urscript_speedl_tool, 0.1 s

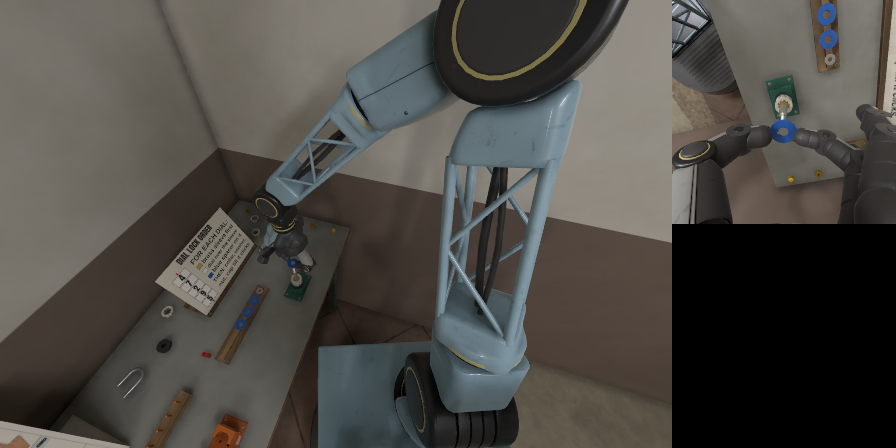R -133 662 405, -1 100 -1, -82 0 57, 25, tips 0 -26 158, 30 99 174, 0 22 160, -30 99 175. Base. Camera 820, 0 76 65, 100 0 0

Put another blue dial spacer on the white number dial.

speedl(in_tool([-0.004, 0.001, 0.007, 0.00, 0.00, 0.00]), a=5)
rq_move(238)
set_thumb([0.000, 0.000, 0.000])
set_index([0.000, 0.000, 0.000])
set_middle([0.000, 0.000, 0.000])
set_ring([0.000, 0.000, 0.000])
set_base([0.000, 0.000, 0.00])
